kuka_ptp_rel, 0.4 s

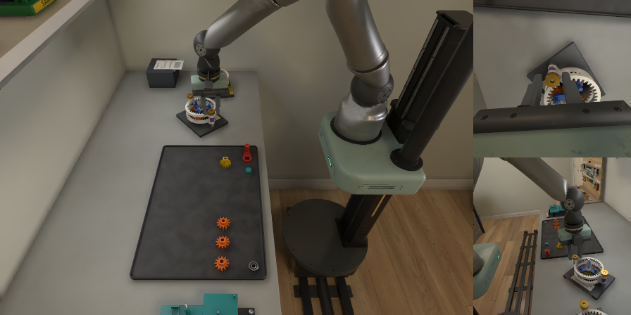R joints -24 30 -36 108 23 49 57, 524 -42 84, 0 0 -100, 99 15 0, 31. Torso joints 513. Base. Camera 441 762 662, 0 -71 -71, -100 0 1

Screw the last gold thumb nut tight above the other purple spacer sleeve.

PTP_REL {A1 9.08, A2 -2.31, A3 11.81, A4 -0.18, A5 -8.06, A6 -1.33, A7 -41.21}
